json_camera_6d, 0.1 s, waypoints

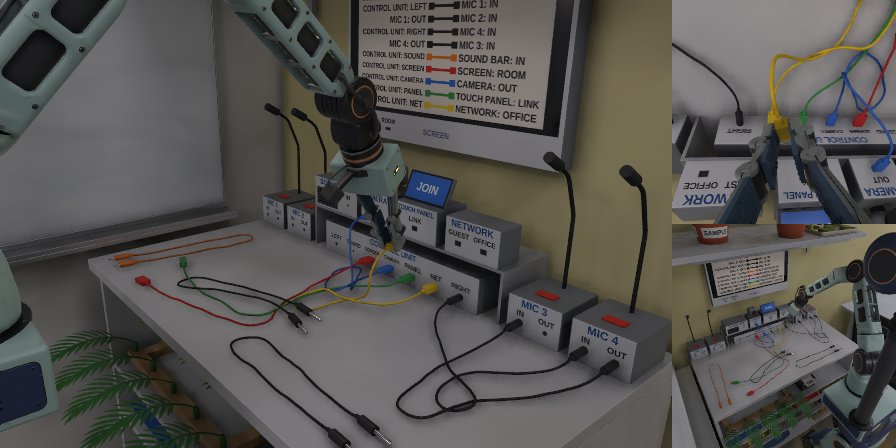R 93 23 1007, 28 71 64, -85 -12 51, 14. Base. Camera 1309, 0 -95 -32
{"arm": {"position": [0.093, 0.023, 1.007], "rotation": [-0.443, 0.689, -0.573, -0.850, -0.120, 0.512], "gripper": 0.014}, "base": [0.000, 0.000, 0.000]}

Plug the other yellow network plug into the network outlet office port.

{"arm": {"position": [0.155, 0.037, 0.965], "rotation": [-0.596, 0.708, -0.379, -0.688, -0.207, 0.696], "gripper": 0.000}, "base": [0.000, 0.000, 0.000]}
